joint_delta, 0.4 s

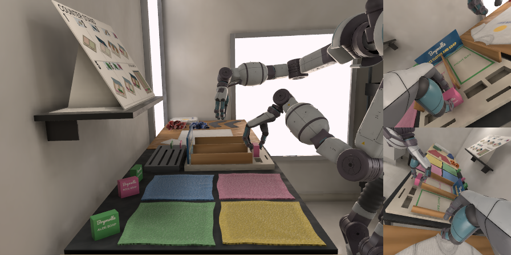R joints 60 71 -47 87 109 -70 -65, 644 -487 178, 1 -1 -100, 34 94 0, 25, tips 21 35 153, 30 81 155, 6 81 155. L joints 32 -1 -56 114 -22 -100 48, 502 -186 76, 7 3 -100, -100 1 -7, 22, tips 22 -36 153, 29 -77 154, 6 -78 154. Torso joints 527. Base. Camera 703 1246 434, 7 -98 -18, -100 -6 -4

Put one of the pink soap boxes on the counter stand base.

R500500500500500500500499t500500500i500501500m500500500 L495503499493498511504485t501483495i500512496m500506498 B500500500
